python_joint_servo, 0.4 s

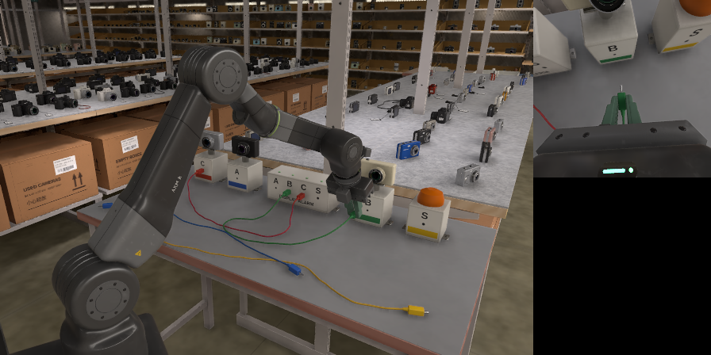R joints -13 44 68 7 43 -15, 725 104 85, 39 17 -91, 40 -92 0, 13. Torso joints 403. Base. Camera 42 -687 570, 43 83 -35, 89 -46 0
arm.servo_j([-0.225, 0.773, 1.181, 0.116, 0.758, -0.254])
arm.gripper.move(0.013)
torso.move(0.403)
base.move(0.000, 0.000, 0.000)

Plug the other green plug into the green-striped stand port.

arm.servo_j([-0.230, 0.901, 1.013, 0.167, 0.806, -0.358])
arm.gripper.move(0.000)
